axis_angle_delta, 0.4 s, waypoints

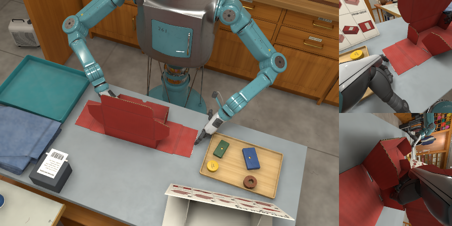R 558 -140 49, 59 2 -81, -2 100 1, 0, tips 14 40 123, 21 53 126, 5 51 125. L 445 253 17, -31 -45 -84, -95 14 27, 96, tips 15 36 106, 16 -133 103, 5 -47 99. Base. Camera 1306 331 1337, -55 -15 -82, -31 95 3

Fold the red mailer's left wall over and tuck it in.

right position: -0.2 0.0 -1.1; rotation: -0.32 0.93 0.19 1.3; gripper: 0.0; thumb: 0.4 2.6 -1.2; index: -0.2 -1.9 -0.9; middle: 0.0 -0.7 -0.4
left position: -0.3 1.1 -1.0; rotation: 0.97 -0.24 0.10 10.9; thumb: 0.0 0.0 0.1; index: 0.6 0.3 0.3; middle: 0.0 1.0 -1.4
base: 0.0 0.0 0.0
